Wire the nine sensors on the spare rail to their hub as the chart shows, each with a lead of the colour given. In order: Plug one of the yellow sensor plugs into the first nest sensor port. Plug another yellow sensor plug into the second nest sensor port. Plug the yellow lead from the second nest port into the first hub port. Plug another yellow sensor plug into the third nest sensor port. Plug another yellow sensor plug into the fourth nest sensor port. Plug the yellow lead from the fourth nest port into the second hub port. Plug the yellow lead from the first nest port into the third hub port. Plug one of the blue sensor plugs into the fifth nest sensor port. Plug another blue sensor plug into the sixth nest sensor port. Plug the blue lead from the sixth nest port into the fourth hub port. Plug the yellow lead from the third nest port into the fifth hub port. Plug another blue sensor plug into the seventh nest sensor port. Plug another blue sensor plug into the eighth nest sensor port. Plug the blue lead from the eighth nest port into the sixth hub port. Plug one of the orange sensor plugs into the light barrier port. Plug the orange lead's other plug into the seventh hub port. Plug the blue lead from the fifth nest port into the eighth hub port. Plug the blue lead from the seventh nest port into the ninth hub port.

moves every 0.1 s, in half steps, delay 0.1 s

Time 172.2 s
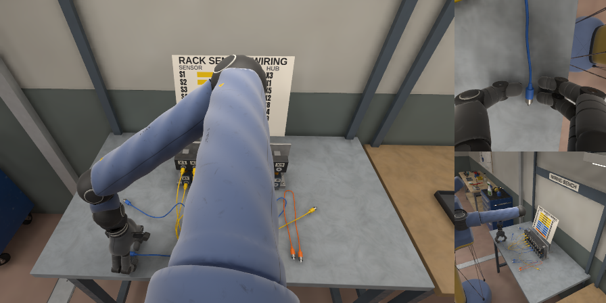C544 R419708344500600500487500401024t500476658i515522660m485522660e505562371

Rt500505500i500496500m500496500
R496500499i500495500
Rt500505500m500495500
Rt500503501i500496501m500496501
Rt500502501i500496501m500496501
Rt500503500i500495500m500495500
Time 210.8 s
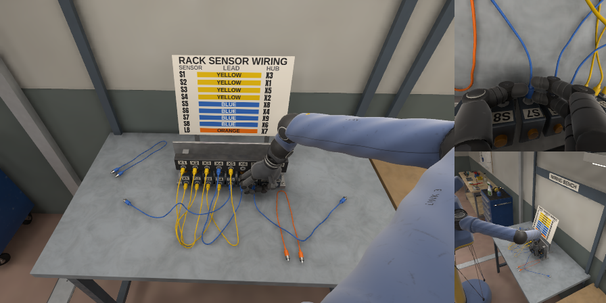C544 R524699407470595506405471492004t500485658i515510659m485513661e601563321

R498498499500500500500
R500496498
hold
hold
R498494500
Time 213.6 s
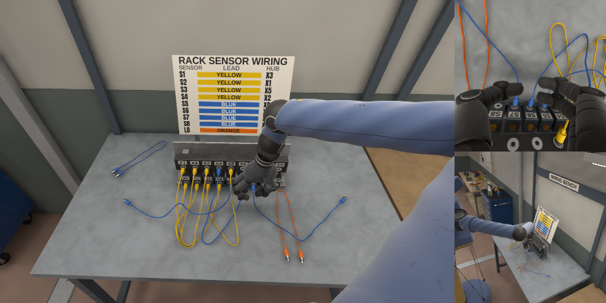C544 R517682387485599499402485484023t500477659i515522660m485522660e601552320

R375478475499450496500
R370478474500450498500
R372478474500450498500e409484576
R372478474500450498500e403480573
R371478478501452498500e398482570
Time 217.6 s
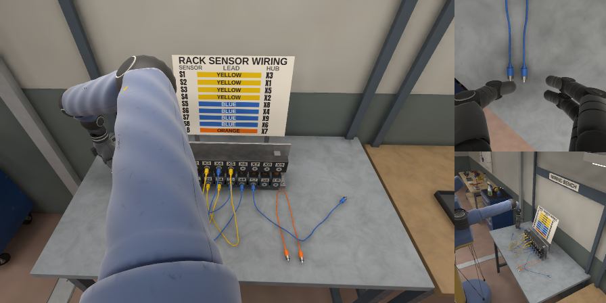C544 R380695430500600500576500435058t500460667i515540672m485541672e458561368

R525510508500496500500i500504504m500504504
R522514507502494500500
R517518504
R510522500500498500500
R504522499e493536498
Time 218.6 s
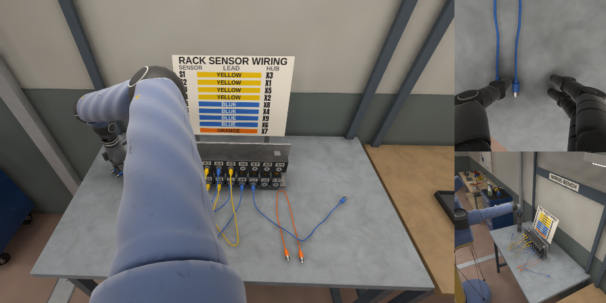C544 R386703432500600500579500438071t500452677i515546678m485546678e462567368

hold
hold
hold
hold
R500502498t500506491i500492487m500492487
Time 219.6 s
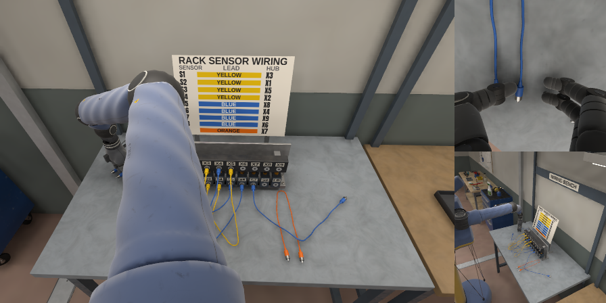C544 R387706432500600500579500438041t500467659i515530660m485530660e461569368

R499506496t500503500i500495500m500495500
R500504498t500505501i500496500m500496500
R500508498t500502501i500501500m500501500
Rt500505499i500498499m500498499
Rt500509496i500494497m500494497
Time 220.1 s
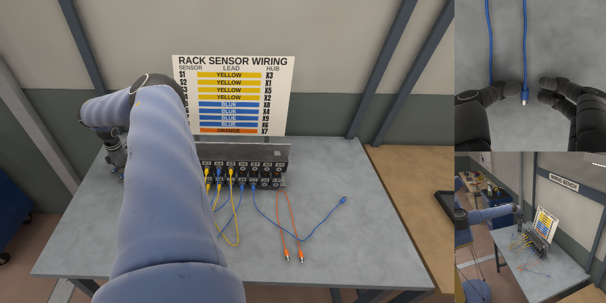C544 R387708432500600500579500438029t500472658i515524659m485524660e461571368

Rt500514494i500489496m500489496
Rt500512495i500489496m500489496
Rt500508498i500493498
Rt500491506i500507504m500507504
Rt500489506i500510505m500509505
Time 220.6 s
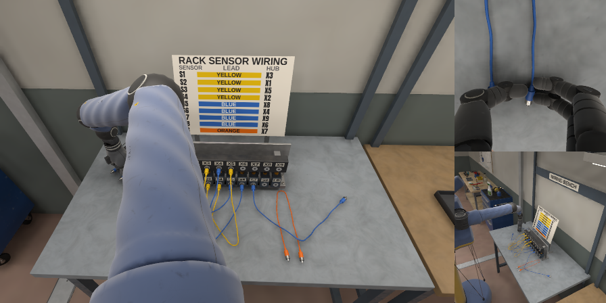C544 R387708432500600500579500438007t500485655i515514656m485515656e461571368

Rt500488506m500510505
Rt500496502i500503501m500503501
Rt500498501
R497504495
R494504491
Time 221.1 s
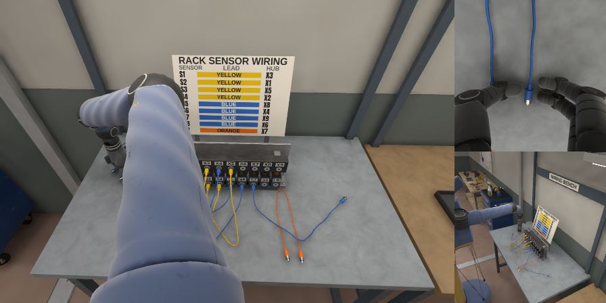C544 R387707432500600500579500438025t500475659i515522660m485523660e461571368

Rt500500501
hold
Rt500500501
Rm500499500
Rt500503500i500497500m500497500
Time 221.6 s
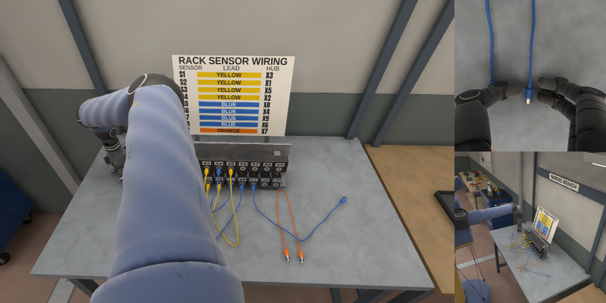C544 R386708432500600500578500438025t500475659i515522660m485523660e461571368

R499502494t500505500i500495500m500495500
R499500494m500495500
Rt500504500i500495500m500495500
Rt500503500i500495500m500495500
Rt500503500i500495500m500495500
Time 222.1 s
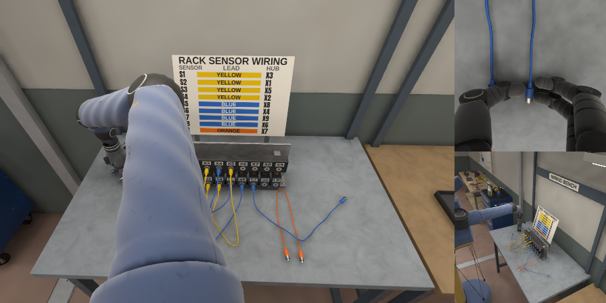C544 R386708431500600500579500438013t500481658i515516660m485517660e461571368

Rt500500501i500495500m500499500
Rt500498500i500495500m500501500
Rt500499500i500501500m500499500
Rt500505497i500497498m500495498
Rt500511495i500493496m500491496
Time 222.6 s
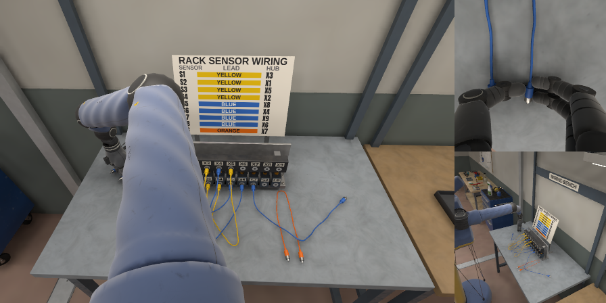C544 R386708431500600500579500438010t500481658i515512660m485515660e461571368

Rt500515492i500489494m500488494
Ri500489494m500488494
R500498498t500514492
R500482498m500488494
R500462498
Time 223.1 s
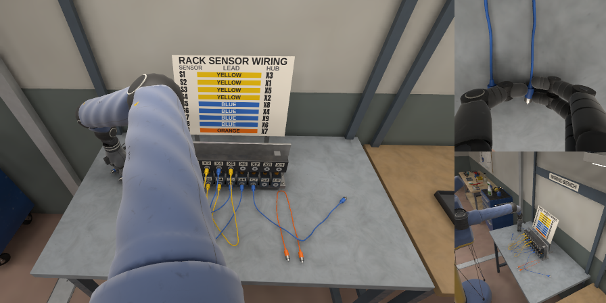C544 R386708431500600500579500438005t500484657i515511659m485513659e461571368

R498436499i500489494
R499420496
R493400498
R487390497
R481378498
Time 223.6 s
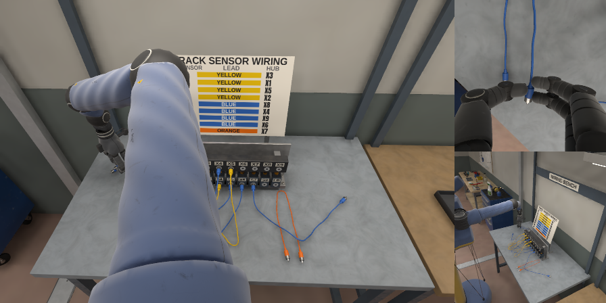C544 R385688431500600501579500438005t500484657i515511659m485513660e465558369

R477370497
R475366498
R474364496500500500500
R474364496
R474364496500500502500
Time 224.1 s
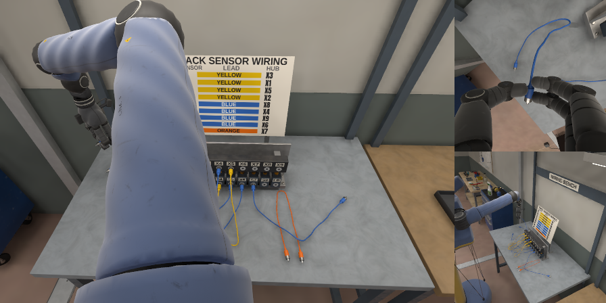C544 R379653431500600501579501438005t500484657i515511659m485513660e465537367

R474366496501500504500
R477364497503500503500e482424476
R477364497503500503500
R476362495505500503500e480420468
R480364495505500505500e485414463
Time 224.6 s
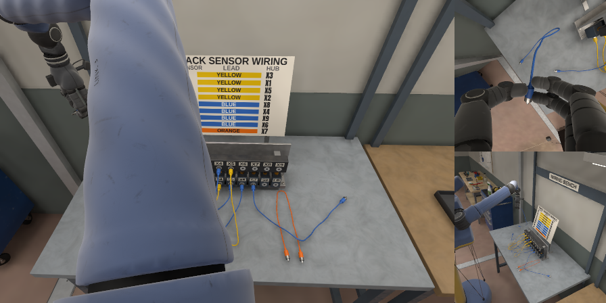C544 R373617431496600504578506438005t500484657i515511659m485513660e464515362

R485364496505500505500e489420462
R491366496508500506500e498428466
R493366498508500506500e500420457
R497378497508500506500e503430460
R497392495508500506500
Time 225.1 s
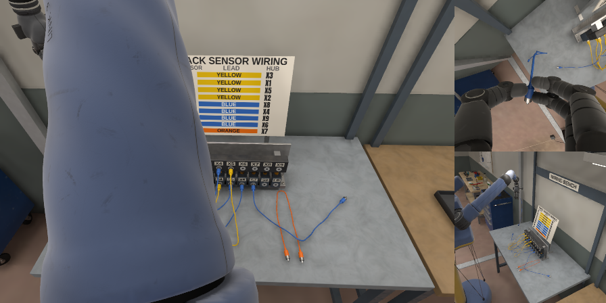C544 R370582430491599511578514439005t500484657i515511659m485513660e464491351

R499422496505500505500
R500446498505500505500
R500472500
hold
R497498497
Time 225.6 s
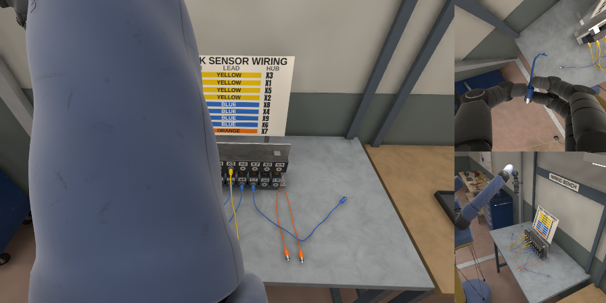C544 R370566430487598516577520440005t500484657i515511659m485513660e468482345

hold
hold
hold
R499498496
R499500494
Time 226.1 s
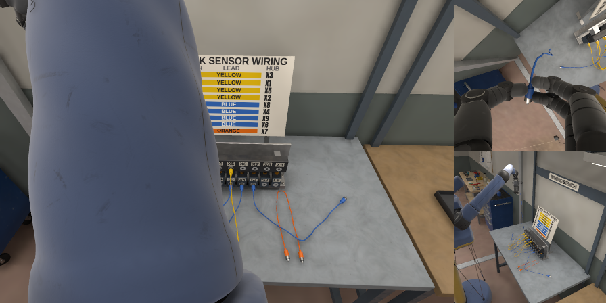C544 R370566430487598515577520440005t500484657i515511659m485513660e468481345

hold
R497498497
hold
hold
hold
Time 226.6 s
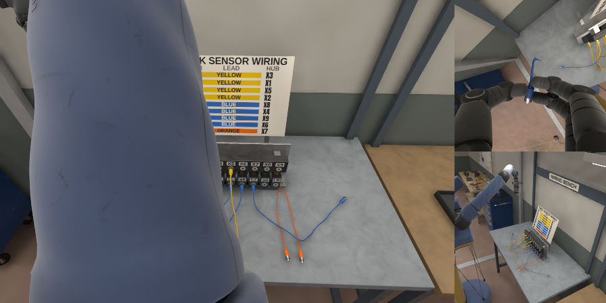C544 R370566430487598515577520440005t500484657i515511659m485513660e468482345

R505494488498504500500
R512490481496510499500
R521484466493514498500e510488491
R527480452491514498500e514470482
R534476446491514498500e522466480
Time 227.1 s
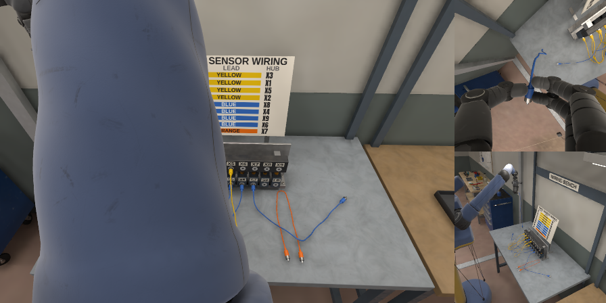C544 R374565425489599513572517433005t500484657i515511659m485513660e470480344

R534476444491514496500e521466478
R534478444493514496500e521464474
R538478443493514496500e530468478
R547472429491514496500e538464472
R557468414488516495500e543450459
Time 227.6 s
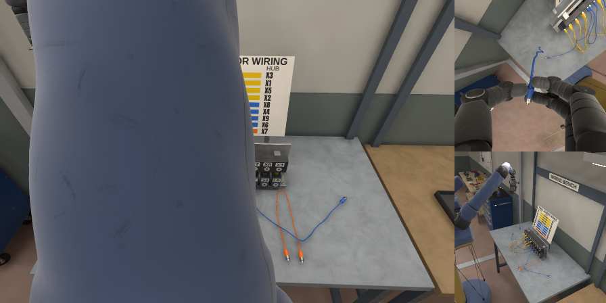C544 R384559410493599508563511423005t500484657i515511659m485513660e480469338

R568462399488516493500e550448453
R572460392487514491500e552440442
R576462391487514491500e556446441
R576462397489514490500e562460450
R584470414492514492500e575476463
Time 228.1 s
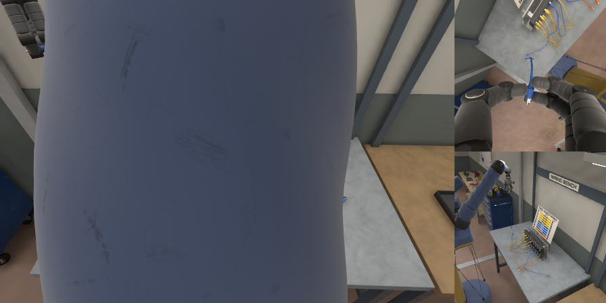C544 R404550383499600500552500415005t500484657i515511659m485513660e497453323

R594474430492514494500e587492477
R603478440493514496500e598500478
R606480445493516498500e602500469
R606478445494516501500e605500460
R606476445494514501500
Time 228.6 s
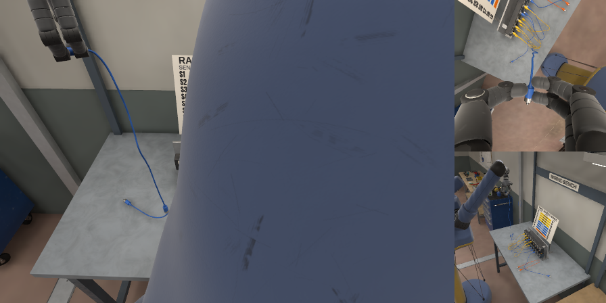C544 R431544366501600496539496408005t500484657i515511659m485513660e523450314

R612478452495514505500
R617482463496514509500
R623486482497514513500e638542448
R625490496497514515500e635550445
R619492500498514519500e631562445
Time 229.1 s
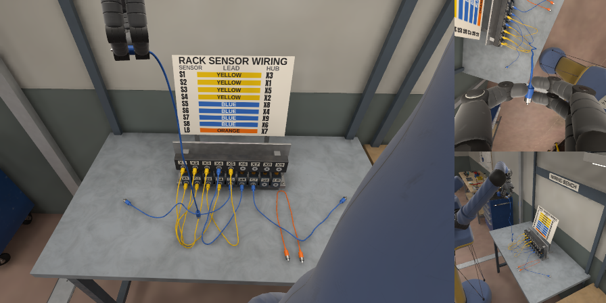C544 R463540358491599494528497404005t500484657i515511659m485513660e559457300

R613492499499512521500e628572444
R607490499499512523500e620578442
R605490499502512524500e615586439
R605490499502512526500e610592436
R603490500502510526500e601596434
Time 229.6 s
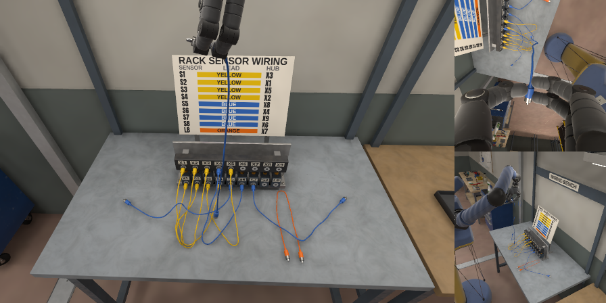C544 R493538358468595497516502401005t500484657i515511659m485513660e593476284

R603492500503510528500e593604434
R602492498505512530500e586612432
R606492503505512530500e580616431
R617496515508514533500e571622435
R621502530510516531500e558616443
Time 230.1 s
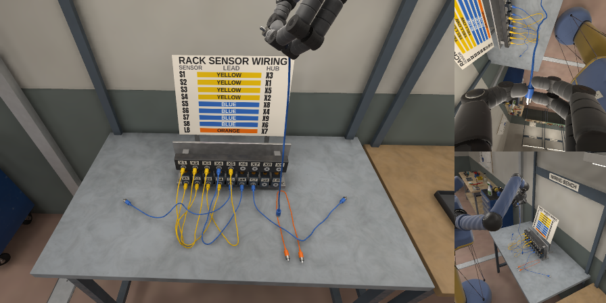C544 R522536360442582505504509400005t500484657i515511659m485513660e617505266

R618508545512518524500e541596457
R608512556513518518500e526572471
R601514560511520510500e518552479
R599516560511520503500e511536487
R595516561509520496500e504514499
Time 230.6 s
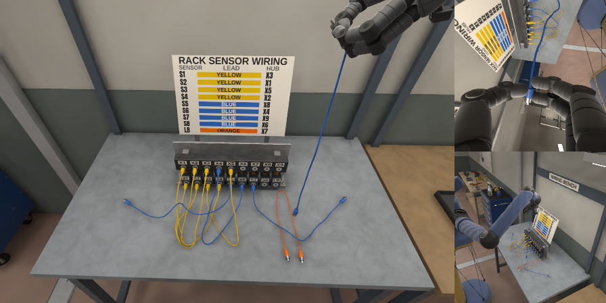C544 R553539375430568523486518403005t500484657i515511659m485513660e627527255

R591522568505520488500e495490514
R575530587502520475500e480452538
R561538607499522463500e467426559
R549540618496524458500e454414581
R548542620493524454500e444414590
